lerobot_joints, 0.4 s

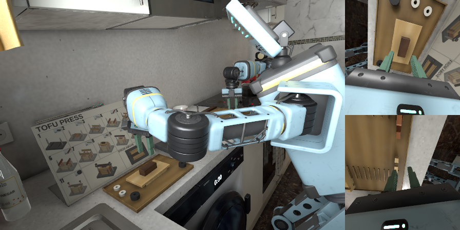R joints 139 69 -104 131 -78 91 -37, 372 -296 98, -1 0 -100, -99 -13 1, 28. L joints 121 55 -84 89 93 -101 118, 540 355 116, -1 0 -100, 99 -13 -1, 46. Torso joints 414. Base. Camera 70 908 459, 49 -82 -29, -87 -48 -11
{"right_j1.pos": 138.9, "right_j2.pos": 68.6, "right_j3.pos": -103.8, "right_j4.pos": 130.8, "right_j5.pos": -78.1, "right_j6.pos": 90.5, "right_j7.pos": -36.5, "right_grip.pos": 25, "left_j1.pos": 120.7, "left_j2.pos": 54.5, "left_j3.pos": -83.6, "left_j4.pos": 89.4, "left_j5.pos": 93.2, "left_j6.pos": -100.6, "left_j7.pos": 117.8, "left_grip.pos": 42, "t1.pos": 414.3, "forward.pos": 0.0, "left.pos": 0.0, "turn_left.pos": 0.0}

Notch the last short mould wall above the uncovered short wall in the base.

{"right_j1.pos": 138.2, "right_j2.pos": 83.5, "right_j3.pos": -104.2, "right_j4.pos": 126.0, "right_j5.pos": -82.6, "right_j6.pos": 95.4, "right_j7.pos": -36.6, "right_grip.pos": 25, "left_j1.pos": 120.7, "left_j2.pos": 54.5, "left_j3.pos": -83.6, "left_j4.pos": 89.3, "left_j5.pos": 93.2, "left_j6.pos": -100.6, "left_j7.pos": 117.7, "left_grip.pos": 42, "t1.pos": 414.3, "forward.pos": -0.1, "left.pos": 0.0, "turn_left.pos": 0.0}
